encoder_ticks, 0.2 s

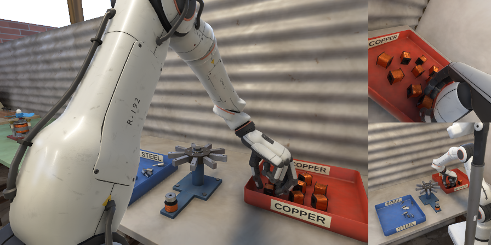R joints -12 27 99 -63 72 93, 650 -5 46, 0 0 -100, 23 -97 0, 35, tips 21 38 177, 33 94 178, 9 94 178, -14 59 81, -31 59 74. Torso joints 519. Base. Camera 33 -207 414, 71 66 -24, 67 -74 -3
1907,2351,3179,1330,2865,3108,35,21,38,177,33,94,178,9,94,178,-14,59,81,-31,59,74,519,0,0,2048

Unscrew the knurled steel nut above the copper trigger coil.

1907,2351,3179,1330,2865,3108,36,22,38,177,33,95,178,9,94,178,-14,59,87,-29,55,80,519,0,0,2048
